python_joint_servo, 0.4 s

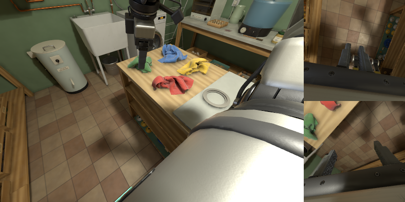R joints -20 135 32 119 -62 64 -12, 409 -241 288, 25 0 -97, -84 50 -22, 86. L joints 124 61 -102 119 -80 89 58, 408 240 287, 26 0 -97, 0 -100 0, 18. Torso joints 403. Base. Head -38 50. Camera 103 -48 472, 50 -40 -77, -62 -78 0
right.servo_j([-0.351, 2.361, 0.556, 2.075, -1.085, 1.117, -0.204])
right.gripper.move(0.086)
left.servo_j([2.165, 1.062, -1.783, 2.084, -1.393, 1.560, 1.006])
left.gripper.move(0.018)
torso.move(0.403)
base.move(0.000, 0.000, 0.000)
head.move(-0.671, 0.871)

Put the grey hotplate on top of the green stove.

right.servo_j([-0.357, 2.364, 0.556, 2.070, -1.085, 1.115, -0.206])
left.servo_j([2.162, 1.059, -1.784, 2.079, -1.396, 1.558, 1.004])
base.move(-0.094, 0.000, -0.002)
